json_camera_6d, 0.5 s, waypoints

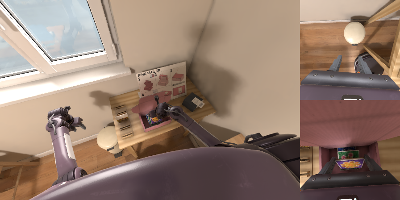R 39 98 779, -15 20 97, 93 -29 20, 90. L -488 200 736, 0 58 82, 97 -20 14, 51. Base. Head -14 55. Camera 793, 0 -57 -82
{"right": {"position": [0.039, 0.098, 0.779], "rotation": [-0.326, -0.935, 0.142, 0.934, -0.295, 0.203], "gripper": 0.090}, "left": {"position": [-0.488, 0.200, 0.736], "rotation": [-0.243, -0.792, 0.560, 0.970, -0.200, 0.138], "gripper": 0.051}, "base": [0.000, 0.000, 0.000], "head": [-0.245, 0.957]}

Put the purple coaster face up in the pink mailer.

{"right": {"position": [0.028, 0.098, 0.828], "rotation": [-0.326, -0.935, 0.142, 0.933, -0.295, 0.205], "gripper": 0.087}, "left": {"position": [-0.488, 0.200, 0.736], "rotation": [-0.243, -0.792, 0.560, 0.970, -0.200, 0.138], "gripper": 0.045}, "base": [0.000, 0.000, 0.000], "head": [-0.245, 0.957]}
